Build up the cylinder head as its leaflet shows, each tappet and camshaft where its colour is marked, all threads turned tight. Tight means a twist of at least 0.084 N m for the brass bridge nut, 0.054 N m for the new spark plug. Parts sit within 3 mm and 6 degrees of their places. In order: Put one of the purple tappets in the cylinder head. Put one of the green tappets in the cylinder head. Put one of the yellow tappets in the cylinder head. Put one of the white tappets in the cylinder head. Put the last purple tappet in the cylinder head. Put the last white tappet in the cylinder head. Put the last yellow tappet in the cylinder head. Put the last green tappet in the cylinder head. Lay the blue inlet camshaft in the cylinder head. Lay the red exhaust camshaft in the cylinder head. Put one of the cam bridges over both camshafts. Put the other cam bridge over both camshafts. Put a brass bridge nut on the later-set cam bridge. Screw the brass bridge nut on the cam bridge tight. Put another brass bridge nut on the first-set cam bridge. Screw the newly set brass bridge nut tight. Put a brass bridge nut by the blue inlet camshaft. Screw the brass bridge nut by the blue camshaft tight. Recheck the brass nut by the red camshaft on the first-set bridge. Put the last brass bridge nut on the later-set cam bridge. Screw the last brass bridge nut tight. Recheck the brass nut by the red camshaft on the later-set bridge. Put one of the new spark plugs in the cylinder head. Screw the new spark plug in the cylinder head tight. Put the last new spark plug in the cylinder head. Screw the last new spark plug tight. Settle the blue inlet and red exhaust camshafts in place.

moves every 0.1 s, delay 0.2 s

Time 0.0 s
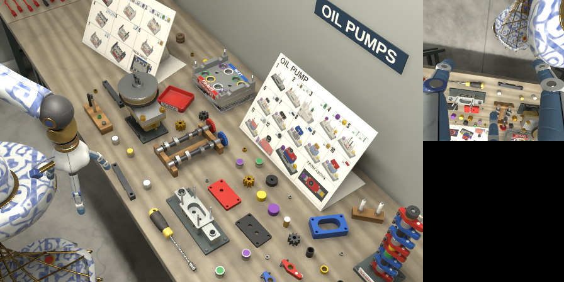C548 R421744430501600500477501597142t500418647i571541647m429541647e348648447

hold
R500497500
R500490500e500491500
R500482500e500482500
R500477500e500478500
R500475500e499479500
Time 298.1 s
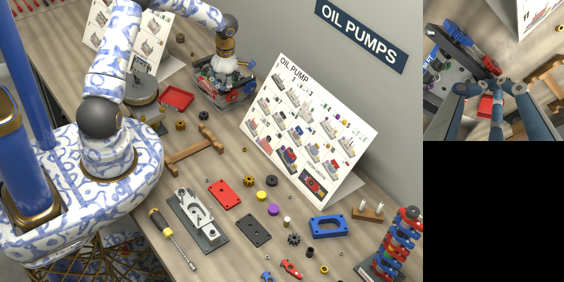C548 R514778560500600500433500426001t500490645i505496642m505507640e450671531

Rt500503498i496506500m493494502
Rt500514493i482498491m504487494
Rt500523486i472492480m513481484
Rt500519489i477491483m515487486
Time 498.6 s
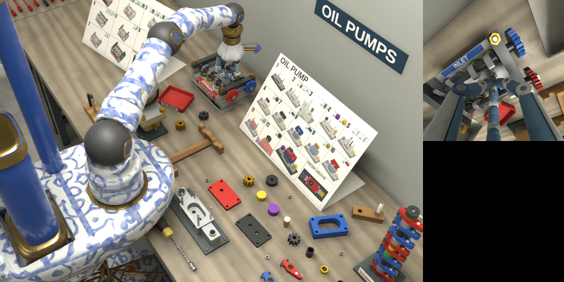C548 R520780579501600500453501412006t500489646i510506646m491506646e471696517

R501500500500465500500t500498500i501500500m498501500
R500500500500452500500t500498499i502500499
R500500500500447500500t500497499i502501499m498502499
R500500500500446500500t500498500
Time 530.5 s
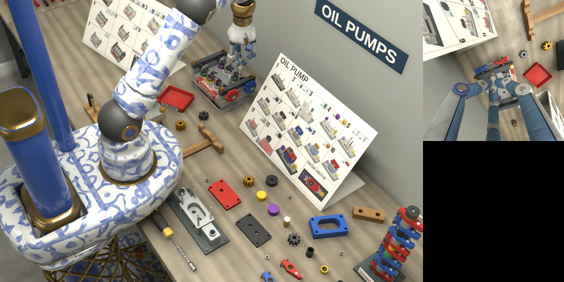C548 R526752567501600499403501524006t500489647i509505647m490506646e493657498

R480506533499456501500t501514492i483489489m514491491
R480509535499456500500
R478513536500458500500t501514493
R479518535500463501500t501514493i484488489
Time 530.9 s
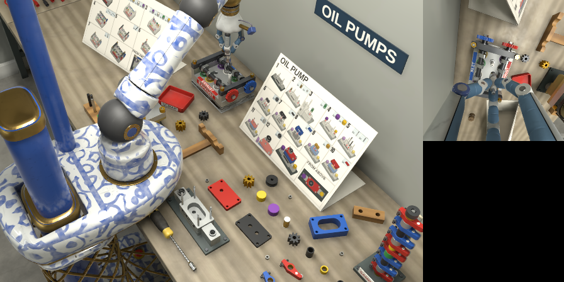C548 R517754582501600498409500458006t500489646i509505647m490505646e494666507

R484524528500475501500
R488528519501486500500
R494525510501494500500
R499520502
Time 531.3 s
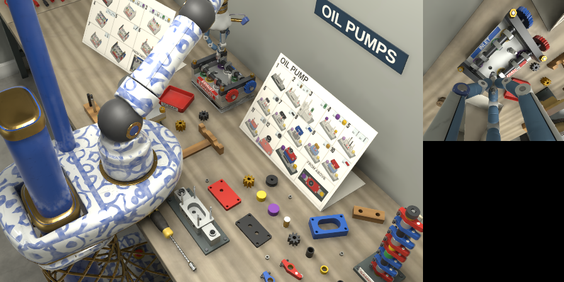C548 R509763596501600497439499421006t500489647i509505647m490505646e493679519

R500513500t501512494i486489491m511493494
R500506500t501510495i489491493m509495495
R500502500t501510495
Rt501511495
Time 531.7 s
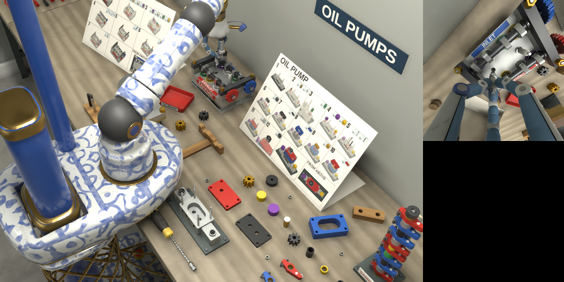C548 R508771597502600498441499419006t500489647i509505647m490505646e493684522

Rt501511495
hold
hold
R499501499500496499500
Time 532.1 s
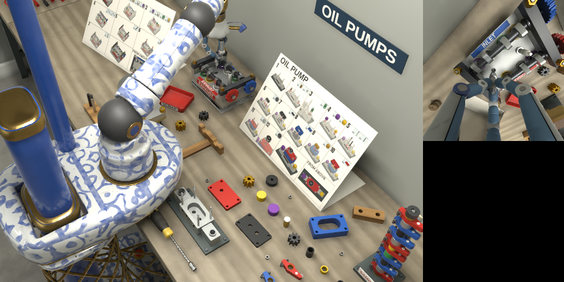C548 R508771598502600498441499419006t500489647i509505647m490506646e493684522

R499504499500492499500
R499506500500488499500
R499509500500485499500
R499510500500486499500
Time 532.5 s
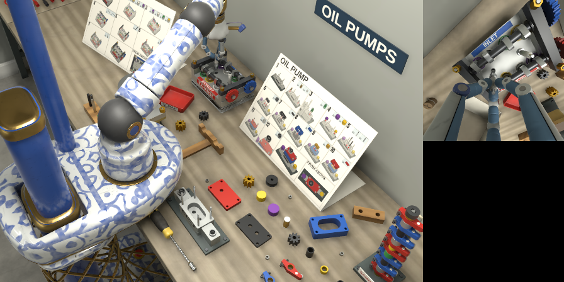C548 R508773597503600498448500415006t500489647i509505647m490506646e493684522

R500509499500489499500
R500509499500494500500
R500509500
R500507500
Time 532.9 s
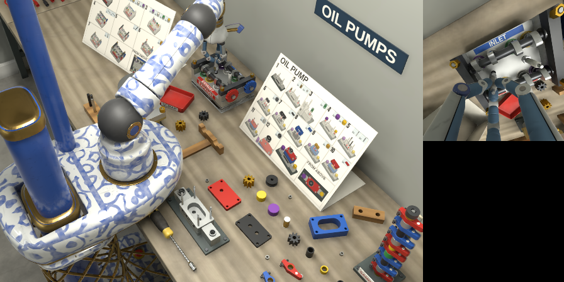C548 R507777597504600499465500406006t500489647i509505647m490506646e494686523

R500505500
Rt501510495i487490492m508494495
Rt501511494i486489491m510493494
Rt501513493i484488490m512492493
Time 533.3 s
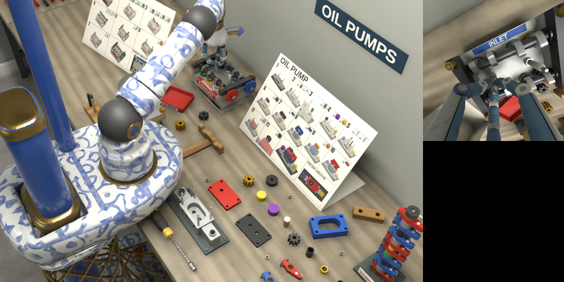C548 R508779597504600499466500406006t500489647i510506647m490506646e494687523

Rt501514492i483487488m513491491
Rt501514492
R499502500t501513493m513491492
Rt501513493i483488489
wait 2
R500502501500504501500
R500502501501509502500
R500501500502518503500
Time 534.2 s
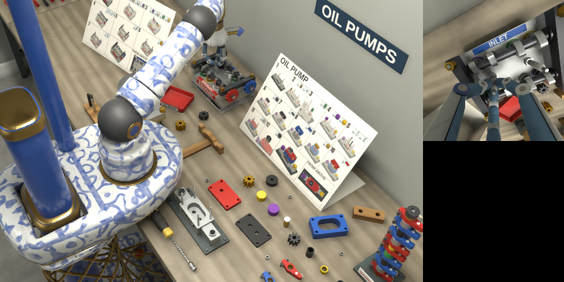C548 R508780597504600499465501406006t500489646i510506647m491506645e494687523

R500501500502529503500
R499501500501542501500
R499501500500551500500
R499501501500555500500
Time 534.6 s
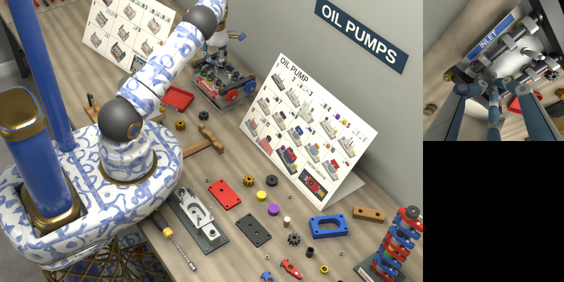C548 R508780597501600501435501424006t500489646i510506647m491506646e494687522

R499501500500557500500
R499501500500557500500t501514492
R499501500500556500500t501514492
R499501500500556500500t501514492
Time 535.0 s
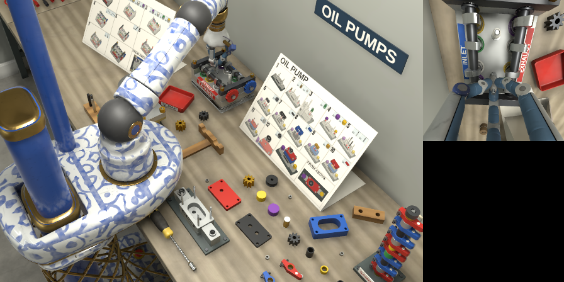C548 R508780597501600500400501497006t500489647i510505647m491506646e490684524

R499501500500557500500t501514492
R499501501500556500500t501514493
R499501501500556500500t501514493
R499501500500556500500t501514492i483490489
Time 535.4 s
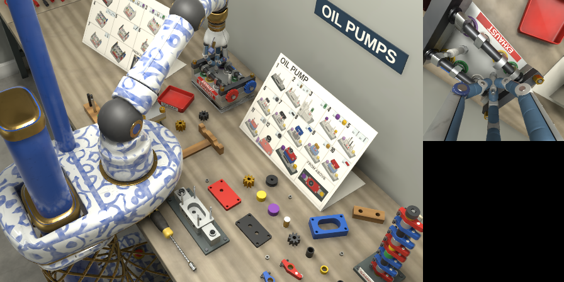C548 R508780597500600500432500574006t500489646i509505647m490505646e486683526

R499501500500557500500t501515492
R499501500500557500500t501515492m513492492
R499501500500556500500t501514493
R498501500500556500500t501514493
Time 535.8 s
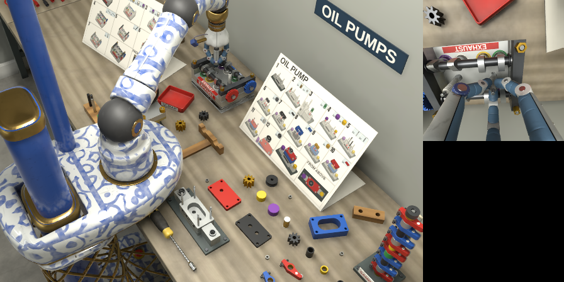C548 R508780597500600500511500599006t500489646i509505647m490505646e482682528

R498501501500556500500t501514493m513491492
R499501501500556500500t501514493
R499501501500556500500t501514493
R498501501500557500500t501514492i484489489
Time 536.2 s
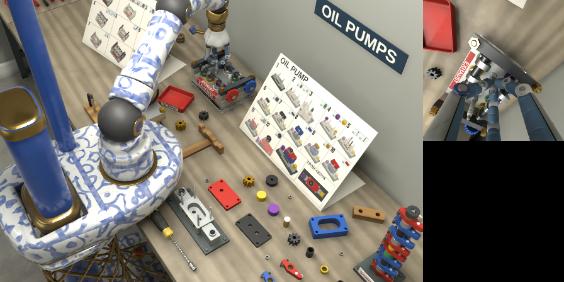C548 R508780597500600500582500558006t500489646i509505647m490506646e477681530

R498501501500556500500t501514493
R498501501500556500500t501514493m514490491
R498501501500556500500t501513493
R498501501500556500500t501513493
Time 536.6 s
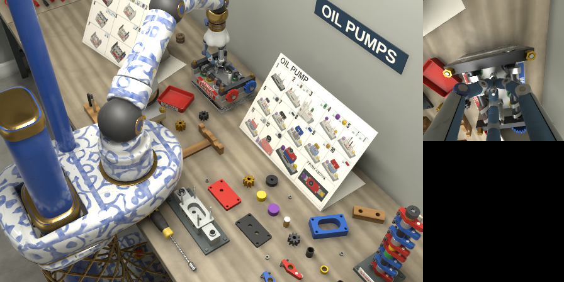C548 R508780597500600501597500476006t500490646i509506647m490506646e472682532

R498501501500556500500t501513493
R498501501500556500500t501513493
R498501501500556500500t501513493
R498501501500556500500t501513493
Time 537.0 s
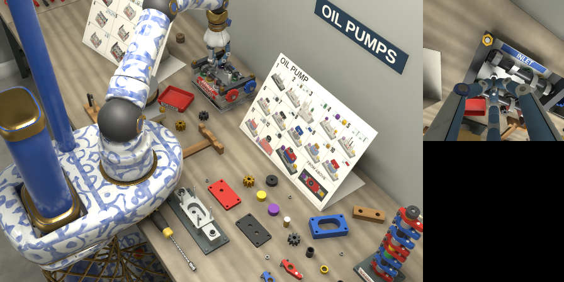C548 R508780597501600501546500411006t500490646i509506647m490507646e467683534

R498501501500554501500t501513493
R498501501500542501500t501513493
R498501501500528500500t501513493m512490492
R498501501500515500500t501513493
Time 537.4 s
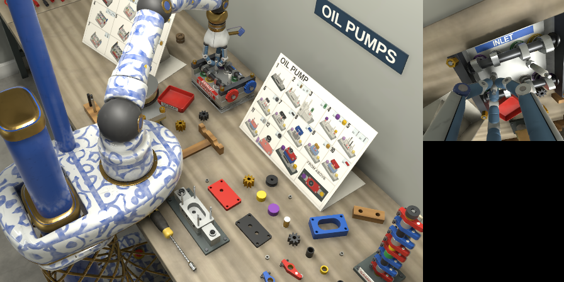C548 R508780597500600501468501405006t500490646i510506647m491506646e463685536

Rt501513493
Rt501513493
Rt502513493
Rt501510495i486492492m509492494
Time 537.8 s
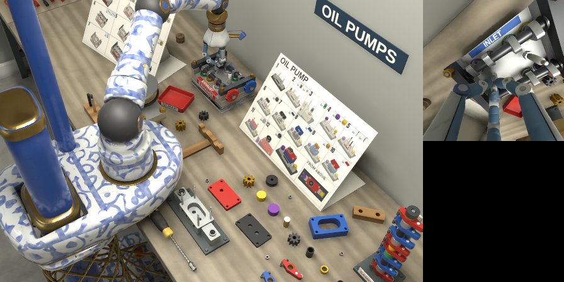C548 R508780597501600500450501413006t500490646i510506647m491506646e462685537

Rt500503498i495497497m503497498
R498501501500497500500t500499500i501500500m499500500
R499501500500490500500t500499500i501501500m499501500
R500500499500481501500t500498500i501501500m498501500
R500500499500465501500t500498500i501501500m498501500
R500500500500451500500t500496499i504502499m496502500
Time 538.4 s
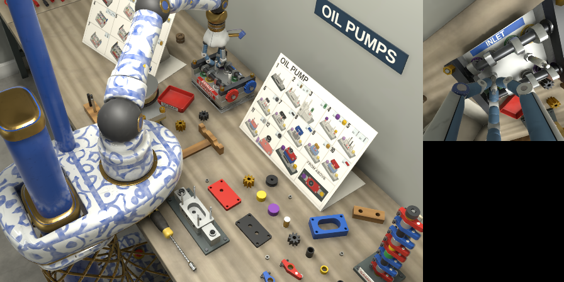C548 R508780597501600500460501408010t500488647i512507648m490507646e462685537

R500500500500445500500t500496499
R500500500500444500500t500497500
R500499500501444500500i501500500
R500499500501444501500m499500501
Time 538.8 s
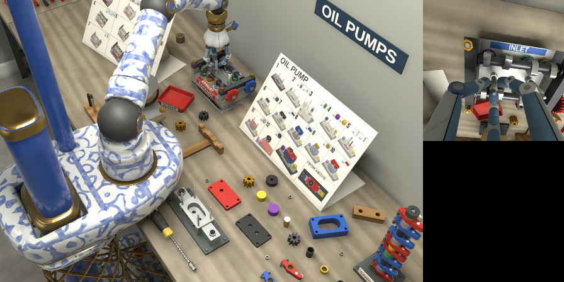C548 R508780597501600500533500406017t500483646i515509647m486509646e465684535

R500499499500444501500
R501500499500444500500
R500500500500444500500
R500500500500445500500
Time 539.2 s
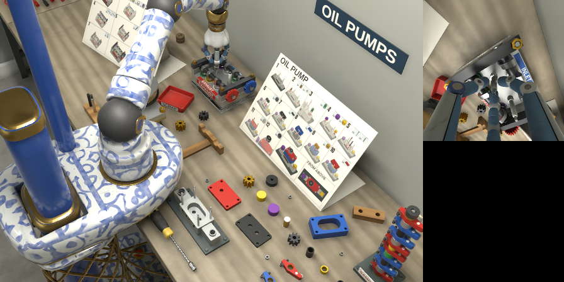C548 R508780597500600500593500463019t500483647i515508647m485509647e470682533

R500500500500444500500
R500500500500444500500
R500499500500444501500
R500499500500445501500
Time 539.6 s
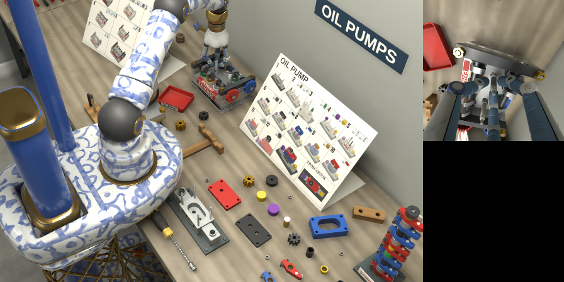C548 R508780597501600500588499547019t500483647i515508647m485509647e475681531

R500500500500445500500
R500500500500444500500
R500500500500444500500
R500500500500444500500
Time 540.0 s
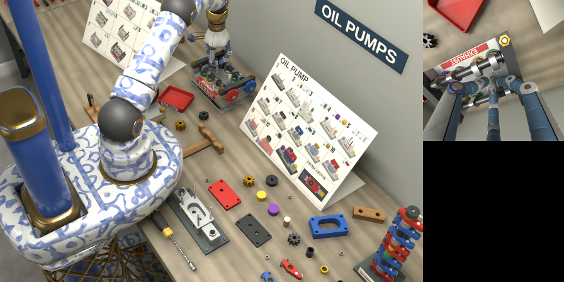C548 R507780597500600500523500597019t500483647i515508647m485509647e480681529

R500500499500444500500
R500500500500444501500
R500500500499444500500
R500500500500444500500
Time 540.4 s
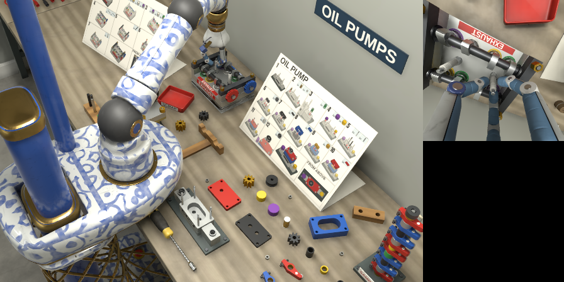C548 R508780597500600501441500581019t500483647i515508647m485509647e485682527

R499500500500444500500
R500500499500444500500
R500500500500445500500
R500499500500445500500
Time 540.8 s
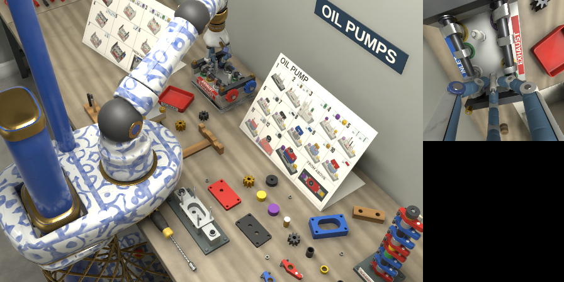C548 R507780597501600500400501507019t500483647i515508647m485509647e489684525

R500499500500444500500
R500500500500446501500
R500500500500456501500
R500500500500469500500
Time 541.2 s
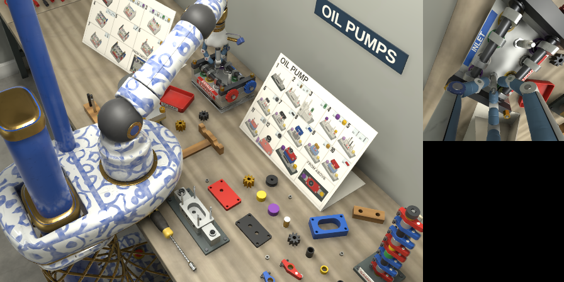C548 R507780597500600500429501430019t500483647i515508647m485509647e493686523

R500500500500481500500
R500500500500490500500
hold
hold
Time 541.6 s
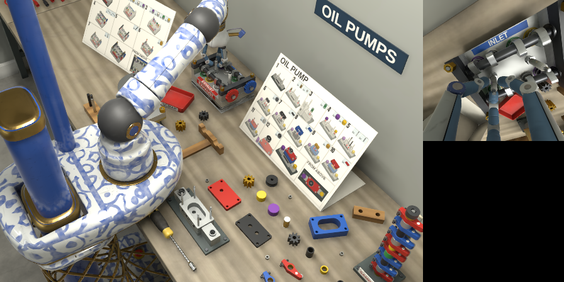C548 R508780597500600500464500407019t500483647i515508647m485509647e496688522

Rt500503500i497499500m503498500
R500500499500501500500t500505500i495498500m505497500
Rt500505500
R500499499500501500500t500505500i495497500m505497500
R500499500500502500500t500505500i495497500m505497500
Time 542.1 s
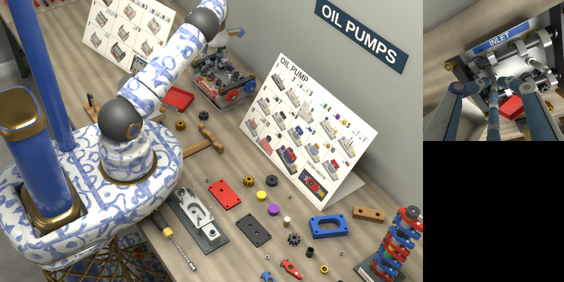C548 R507780597500600500465500406014t500485647i513508647m487508647e496688522

R500500500500504500500t500501499i499499499m502499499
R499500500500513500500t500505497i493495495m507495495
R499500500500524500500t500510494i487492491m513492491
R500500500500539500500t500514493i482490489m516490489
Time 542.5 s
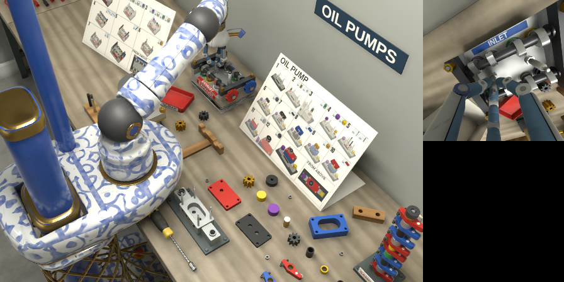C548 R508780597500600500462501408008t500488648i511506648m490506648e496688522

R500500500500550500500i482491489
R500499499500555499500t500513493
R500499499500556499500
R500499499500556500500i483492490
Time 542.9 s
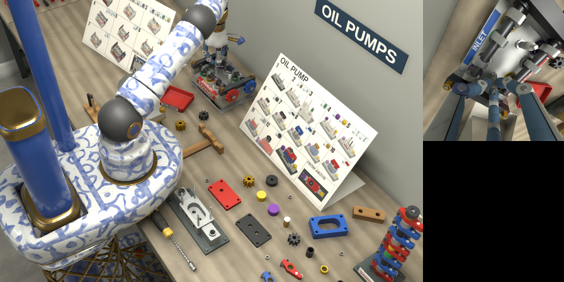C548 R507780597500600500419500442006t500489646i510505646m492505646e493686523

R500499499500556500500
R500499499500556500500
R499499499500556500500
R499499499500556500500
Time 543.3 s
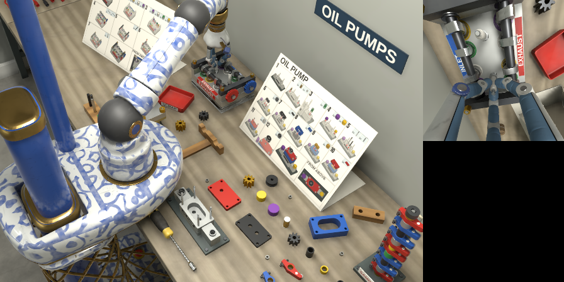C548 R508780597500600500403500524006t500489646i510505646m491505646e489684525

R499499499500555500500
R499499499500555500500
R499499499500556500500
R499499499500556500500
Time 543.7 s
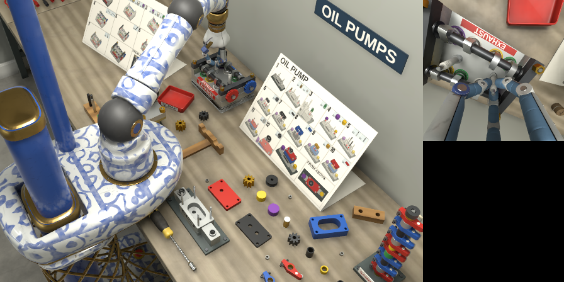C548 R508780597500600501454500589006t500489646i510506646m491506646e484682527

R499499499500556500500
R499499500500556500500
R499499500500555500500
R499499500500555500500
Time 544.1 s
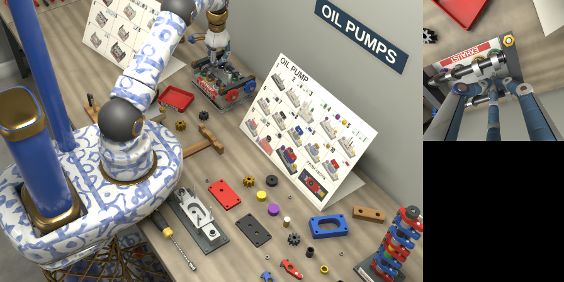C548 R508780597500600501538499593006t500489646i510506646m491506646e479681529

R499499500500556500500
R499499500500556500500
R499499500500555500500
R499499500500556500500
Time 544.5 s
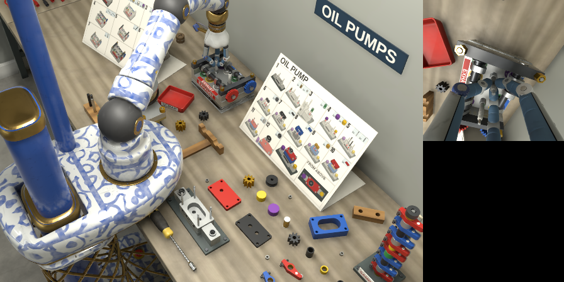C548 R508780597500600500595500532006t500489646i510506646m491506646e475681531

R499499500500556500500
R499499500500555500500
R500499500500556500500
R500499500500556500500i484490489m514489490
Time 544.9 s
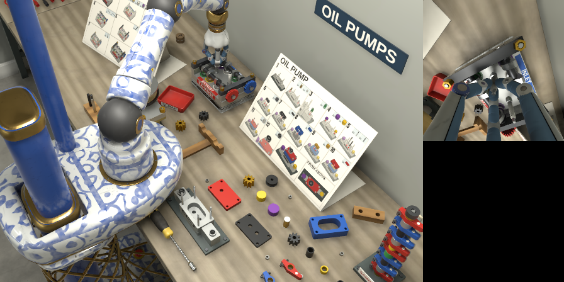C548 R508780597500600501586500449006t500489646i510506647m491506646e470682533

R500499500499556500500
R500499500499556500500
R500499500500553499500
R500499500500542499500
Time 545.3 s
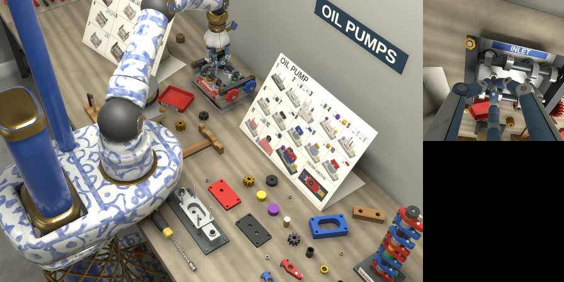C548 R508780597500600500518500402006t500489646i510506646m491505646e465684535

R500499500500528500500
R500499500500514500500
hold
hold
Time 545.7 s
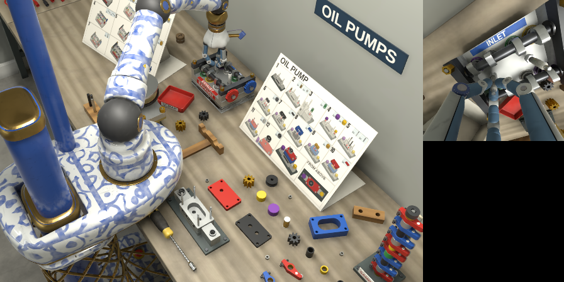C548 R508780597500600501455501410006t500489646i510506646m491505646e462685537

R500499499500499500500t500509495i487493492m511492493
R500499499500496500500t500503499i496497498m504497498
R500499500500489500500t500499500i501500500m500501500
R500499500500481500500t500499500i501501500m499501500
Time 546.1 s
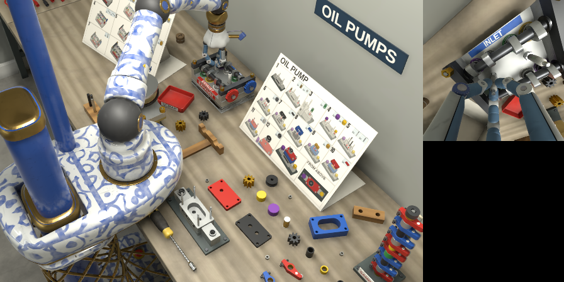C548 R508780597501600500452501412006t500489646i510506646m491505646e462685537

R500500499500466500500t500498500i501501500m499501500
R500500499500451500500t500498499i502501499m498501499
R500499500500445500500t500497499i503501499m497502499
R500500500500444500500i503501500
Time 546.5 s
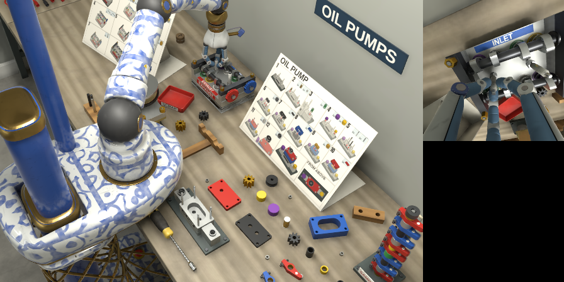C548 R508780597501600500483501402010t500486647i512507647m489506647e463684536

R500500500500444500500t500498500m497502500
R500499500500445501500m498501501
R500499500500445501500t500499501
R501500499500444500500
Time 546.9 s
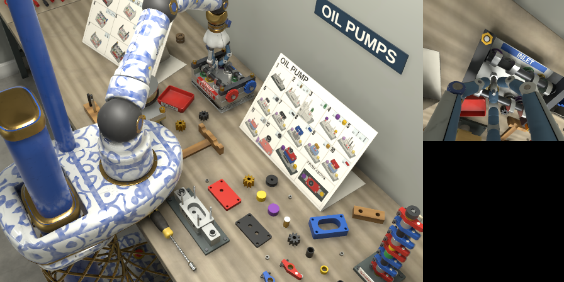C548 R508780597501600500563500422016t500484646i514508646m487508646e468683534

R500500500500444500500
R500500500500444500500
R500500500500445501500
R500499499500445501500
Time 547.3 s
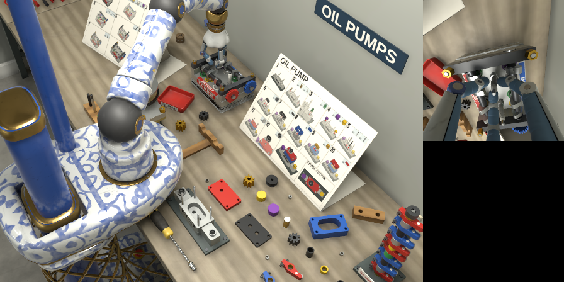C548 R508780597501600500600499497018t500483647i514508647m485509647e473682532

R500499500500445500500
R500500500500444500500
R500500500500444501500
R500500500500444501500
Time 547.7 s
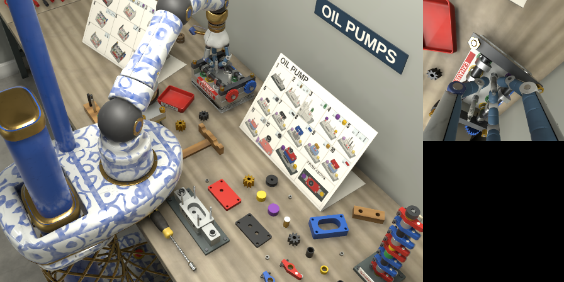C548 R508780597501600500568499573018t500483647i514508647m485509647e478681530

R500500500500445500500
R500500500500445500500
R500500500500445500500
R500500500500445500500
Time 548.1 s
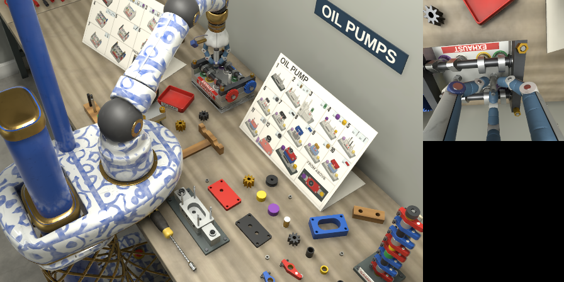C548 R508780597500600500489500599018t500483647i515508647m485509647e483682528

R500499499500444500500
R500499499500444501500
R500500500500445500500
R500500500500445500500
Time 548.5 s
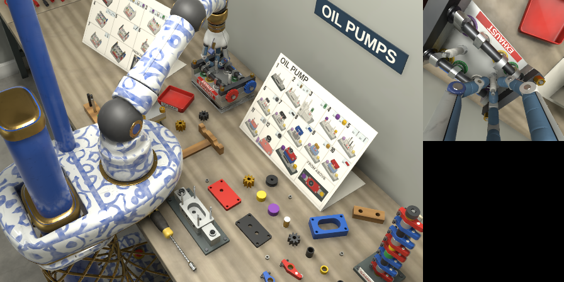C548 R508780597501600500418500557018t500483647i515508647m485509647e487683526

R499500500499445500500
R500500500500444500500
R500500500500444500500
R500500500500446500500
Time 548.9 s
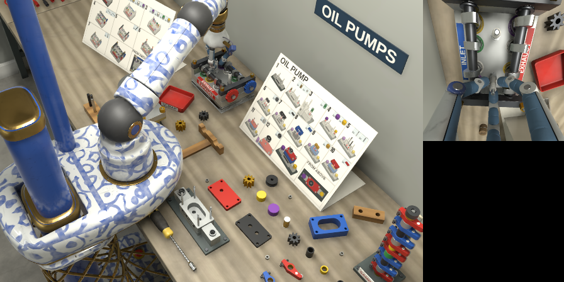C548 R507780597500600500403500476018t500483647i515508647m485509647e491685524

R500499500500456501500
R500499500500469501500
R500500500500481500500
R500500500500490500500
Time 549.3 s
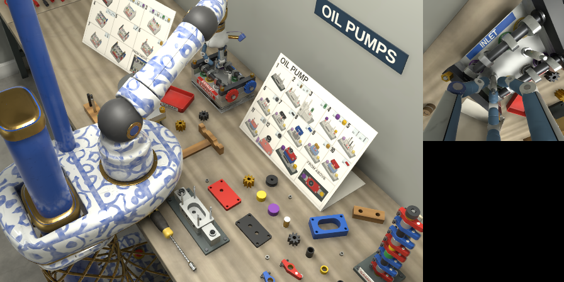C548 R507780597500600500448500414018t500483647i515508647m485509647e495688522

R499500500500496500500
hold
hold
Rt500503500i498499500m503498500
